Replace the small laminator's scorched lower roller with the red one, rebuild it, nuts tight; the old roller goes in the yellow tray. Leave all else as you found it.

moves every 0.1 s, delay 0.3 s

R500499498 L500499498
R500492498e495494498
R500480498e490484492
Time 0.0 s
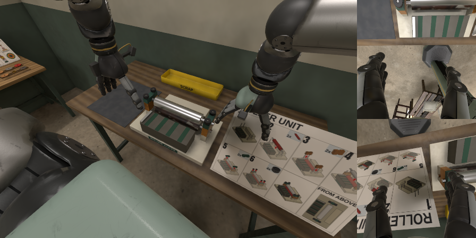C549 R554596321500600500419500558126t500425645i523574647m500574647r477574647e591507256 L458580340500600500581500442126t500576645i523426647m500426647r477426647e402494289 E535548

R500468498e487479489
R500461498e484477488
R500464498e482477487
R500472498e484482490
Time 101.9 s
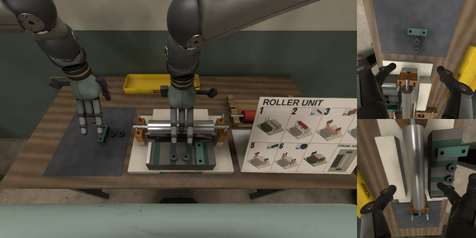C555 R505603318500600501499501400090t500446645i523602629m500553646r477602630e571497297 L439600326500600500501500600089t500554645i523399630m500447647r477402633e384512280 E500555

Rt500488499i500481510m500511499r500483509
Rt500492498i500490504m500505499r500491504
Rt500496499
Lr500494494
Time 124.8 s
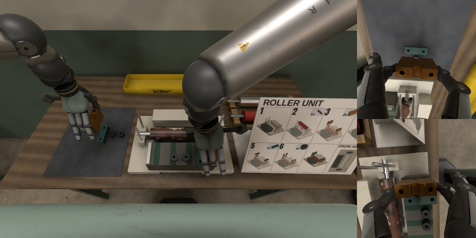C555 R530616294526596500499500400073t500453645i523578645m500543647r477578645e570500299 L421618325500600500501500600073t500547645i523416643m500456647r477422645e374524273 E500555

L498522499e499517505
L501514499e501514506
L502506499
R501498499
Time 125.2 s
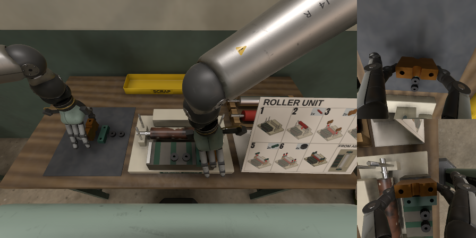C555 R530617294526597500499500400073t500453645i523578645m500543647r477578645e571501300 L411633325500600500501500600073t500547645i523416643m500456647r477422645e369534272 E500555

hold
hold
R501501499t500540490m500442476
Rt500532496i500499500m500454487r500499500
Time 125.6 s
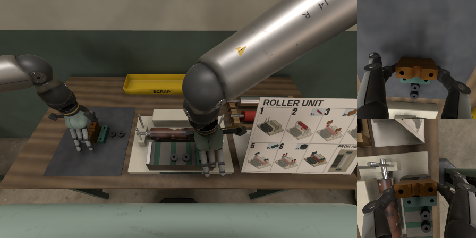C555 R530618294526597500499500400073t500453645i523578645m500543647r477578645e570501300 L411638326500600500501500600073t500547645i523416643m500456646r477422645e369538273 E500555

Rt500510503i500498501m500475500r500498501
Rt500486504i500497501m500504505r500497502
Rt500474500i500497501m500525501r500497502
Rt500477498m500526499
hold
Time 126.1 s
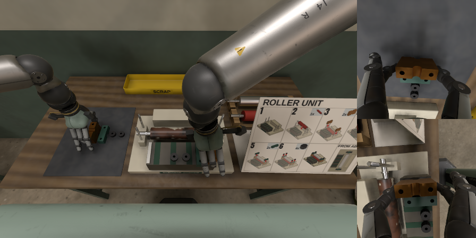C555 R530618294526597500499500400074t500452646i523577645m500543647r477577645e570501301 L411638326500600500501500600072t500547645i523416643m500456646r477422645e369538273 E500555

Rt500492497m500513496
Rt500494498m500507498
L501501499t500460490m500558476
Lt500468496i500497498m500546488r500501500
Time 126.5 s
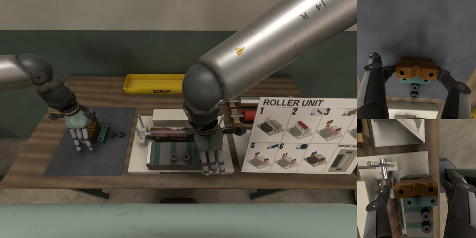C555 R530618294526597500499500400119t500430647i523574646m500567649r477575647e570501300 L411638326500600500501500600073t500547645i523416643m500456646r477422645e369538273 E500555

Lt500490503m500525500r500502501
Lt500514504i500502500m500494504r500503501
Lt500526500i500507502m500473500r500503501
Li500504501m500474499r500502501
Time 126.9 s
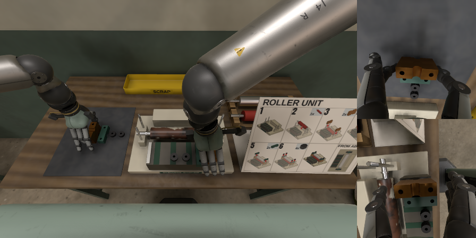C555 R530618294526597500499500400126t500424645i523574646m500574647r477574647e570501301 L411638326500600500501500600073t500547645i523417643m500456647r477423645e369538273 E500555

R501499499 Li500502500
L501498498t500507498i500502500m500489498
Lt500505498
R501498499
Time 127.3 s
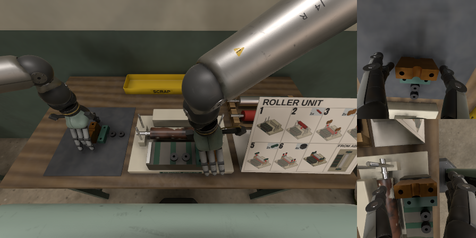C555 R530618294526597500499500400126t500424645i523574646m500574647r477574647e570501301 L411639326500600500501500600112t500566648i523424647m500437649r477426646e369538273 E500555

R501495499 L501495499
R501490500t500502500i500498500m500498500r500498500 L502489500
R502483502500500501500t500506500i500494500m500495500r500494500 L505481500
R503476506t500509500i500491500m500492500r500491500e514486486 L509474499t500501500
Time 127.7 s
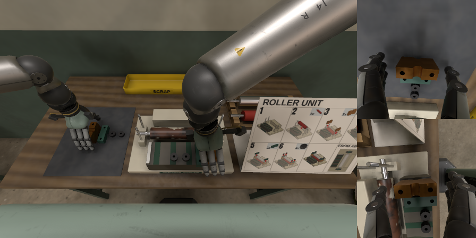C555 R530618294526597500499500400126t500424645i523574646m500574647r477574647e570501301 L411639326500600500501500600126t500574646i523426647m500426647r477426647e369538273 E500555

R505474514500500502500t500510500i500490500m500490500r500490500e518486484 L516467499
R507476522500500504500t500510500i500490500m500489500r500490500e522490486 L523462499
R509482532500500505500t500509500i500490500m500489500r500490500 L529461500
R511487541500500506500t500507500i500489500m500489500r500490500 L535462500t500498500i500502500m500502500r500502500e519472515
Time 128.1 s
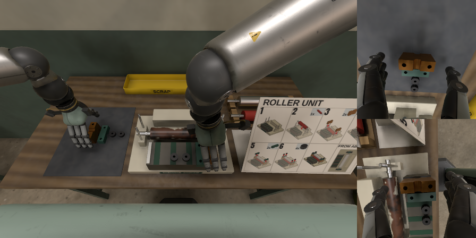C555 R531611296525597500499500400122t500429645i523568647m500569647r477568647e574497296 L413631326500600500501500600126t500575645i523426647m500426647r477426647e369536272 E500555

R513493547500500506500t500506500i500488500m500489500r500490500 L538465500499500500500t500495500i500505500m500506500r500505500e525464516
R514497550501500507500t500506500i500488500m500489500r500490500 L540467499t500492500i500508500m500509500r500508500e527464515
R516500549501500508500t500507500i500488500m500489500r500490500 L542472498499500500500t500490500i500510500m500510500r500510500e528472517
R519501548500500507500t500508500i500490500m500489500r500490500 L544478497498500500500t500490499i500511499m500510499r500511499e530479521
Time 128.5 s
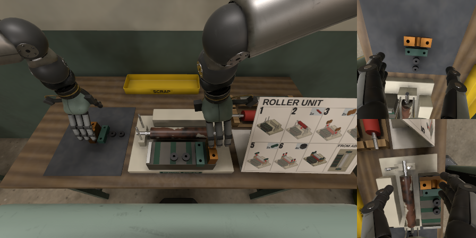C555 R534602310518598500499500400098t500440645i523556647m500556647r477556647e585495292 L425615326500600500501500600126t500575645i523426647m500426647r477426647e374526276 E500555

R525502544500500506500t500509500i500495500m500496500r500491500 L547485496497500500500t500492499i500511499m500510499r500511499e534478522
R531502540500500506500t500510500i500496500m500495500r500496500e522520505 L550490496497500499500t500493500i500510500m500510500r500511500e539476521
R539504529500500505500t500510500r500496500e527521502 L551494496497500499500t500494500i500510500m500510500r500511500e540483522
R547506520500500504500t500499500i500499500m500499500r500499500e526515496 L552496495497500500500t500493500i500511500m500511500r500511500e540491524
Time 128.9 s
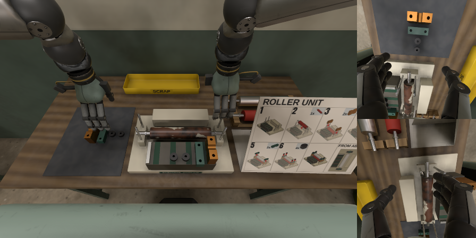C555 R540602332508600499499499400079t500446646i523542647m500543647r477544647e592499292 L443603325499600499501501600109t500565645i523438647m500438647r477438647e386513283 E500555

R550507510499500502500t500508499i500493499m500494499r500493499e525511491 L551498494496500500500t500492500i500512500m500511500r500511500e540497524
R552507504499500501500t500500499i500499500m500499500r500499500e528517491 L551499494496500499500t500491500i500512500m500511500r500511500e540499522
R553507500499500500500t500504499e528517490 L550499495497500499500t500491500i500511500m500511500r500511500e542500520
R553508498498500500500t500504500i500501500m500499500r500500499e523512489 L549499495497500499500t500491500i500505500m500505500r500505500e542501518
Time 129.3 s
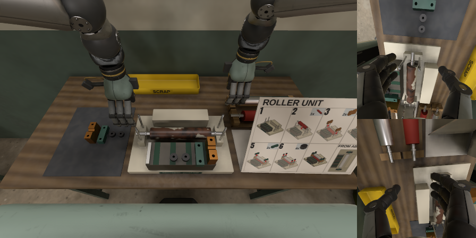C555 R557604346501600498499498400066t500455646i523538647m500539647r477539647e603507292 L465600323499600494501506600089t500557645i523451647m500451647r477451646e403505292 E500555

R553509497t500503500i500502500m500501500r500501500e519509489 L548500495497500499500t500490500i500504500m500505500r500504500
R552511497498500499500 L544500496497500499500t500490500
R546514497 L535500496498500500500t500495500i500501500m500501500r500500501
R538516498499500500500 L526499497498500500500t500492499i500506499m500507499r500507499
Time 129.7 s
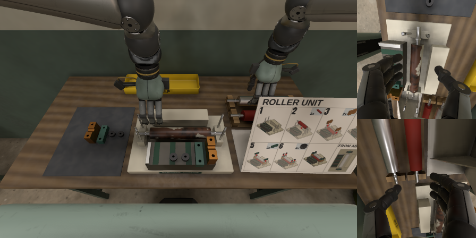C555 R580608347499600495500495400061t500458645i523537647m500537647r477537647e615513286 L487600320499599488501512599068t500549645i523463647m500462647r477463646e421505301 E500555

R529517498m500501500e510518500 L517499497t500499500i500501500m500501500r500501500
R520517498499500499500e507517503 L509499498t500497500
R511513498 Lt500498500
R504508499
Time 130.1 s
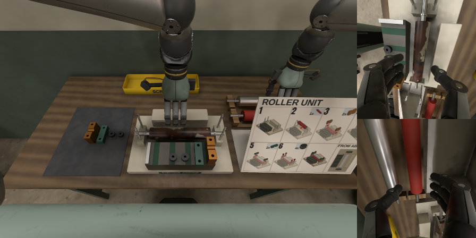C555 R601614346499600493500493400060t500460645i523538647m500537647r477538647e621517282 L503600318499599484501516599058t500540645i523465646m500465647r477465647e435506305 E500555

L498500498
hold
hold
hold
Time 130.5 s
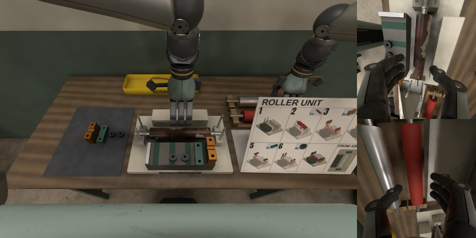C555 R607621345500600491500491400061t500460645i523538647m500538647r477538647e624522283 L506600318499599483501517599054t500538645i523466647m500466647r477465647e437506305 E500555

R499499499
hold
R498499499 L497499499
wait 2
R498498499 L499500499
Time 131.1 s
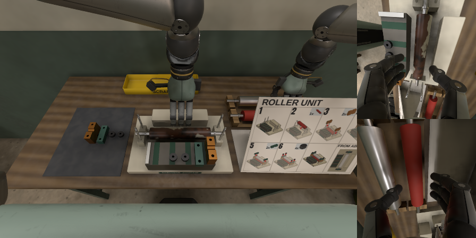C555 R607621345500600491500491400061t500460645i523538647m500538647r477538647e624523283 L506600318499599483501517599054t500537645i523466647m500466647r477465647e438506305 E500555

hold
hold
L499499499
hold
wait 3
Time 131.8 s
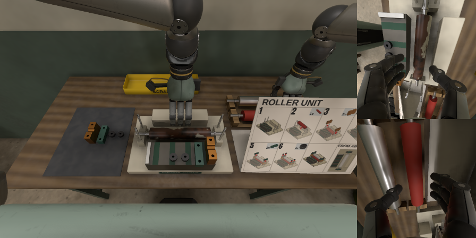C555 R607621345500600492500492400061t500460645i523538647m500538647r477538647e624523283 L506600318499599483501517599054t500537645i523466647m500466647r477465647e437506305 E500555

hold
R501509498e501510504 L499509498
R502519498e504518504 L500520497
R503523499 L500527497
R501521500 L501528497
R500517499e501514505 L500523497
R499515498t500502500i500498500m500498500r500498500e503516503 L499519497
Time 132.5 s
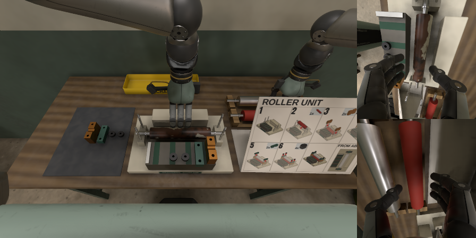C555 R608625345500600491500491400061t500460645i523538647m500538647r477538647e625526283 L506604318499599484501516599054t500537645i523466647m500466647r477465647e438509307 E500555

R499514498t500505500i500495500m500495500r500495500 L499521497
R499512499t500509500i500491500m500491500r500491500 L499523498
R499507499t500511500i500489500m500489500r500489500 L499522499
Rt500512500i500489500m500489500r500489500 L499517499t500498500i500502500m500502500r500502500
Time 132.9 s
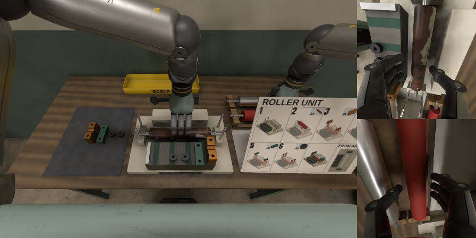C555 R608633345500600491500491400060t500460645i523538647m500538647r477538647e626532284 L506615317499599483501517599054t500537645i523465647m500466647r477465647e439515310 E500555

Rt500508498i500497499m500496499r500496499 L499515499t500495500i500505500m500506500r500505500e504507503
Rt500522493i500489497m500489497r500489497 L499512499t500491500i500509500m500509500r500509500
Rt500536484i500482494m500482494r500481494 L499507499i500510500m500506500r500510500
Rt500538482i500479494m500479493r500479493 L499502498t500501500i500505500m500506500r500505500
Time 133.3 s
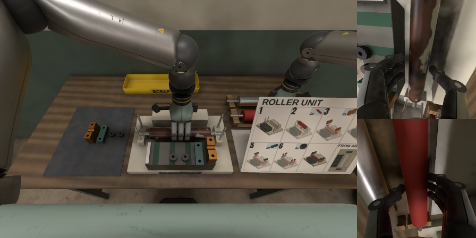C555 R608637345500600491500491400046t500467645i523531647m500530647r477530647e626534285 L506625317499599483501517599053t500537645i523466647m500466647r477465647e440521313 E500555

Rt500539481i500476493m500475492r500475492 Lt500492498i500503499m500505499r500503499
Rt500538482 Lt500475492i500510497m500512496r500510497
Lt500461484i500518495m500519494r500518495
Lt500458481i500520494m500521493r500520494
